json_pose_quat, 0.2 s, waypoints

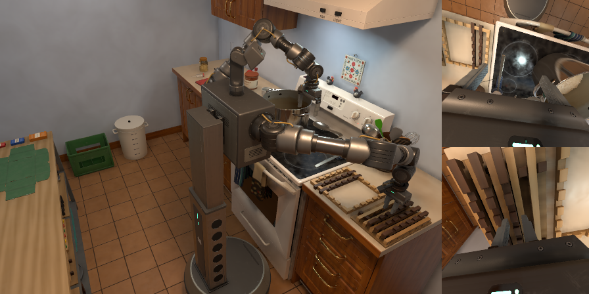R 522 -555 990, 0 0 -100, 1 100 0, 27. L 457 -31 1271, 0 0 -100, 0 100 0, 110. Base. Camera -608 -1103 2000, 39 74 -55, 88 -47 -1
{"right": {"position": [0.522, -0.555, 0.990], "rotation": [0.001, 0.006, 1.000, 0.001], "gripper": 0.027}, "left": {"position": [0.457, -0.031, 1.271], "rotation": [0.000, 0.000, -1.000, -0.001], "gripper": 0.110}, "base": [0.000, 0.000, 0.000]}

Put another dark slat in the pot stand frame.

{"right": {"position": [0.523, -0.559, 0.989], "rotation": [0.001, 0.006, 1.000, -0.002]}, "left": {"position": [0.457, -0.030, 1.271], "rotation": [0.000, 0.000, -1.000, 0.000]}}
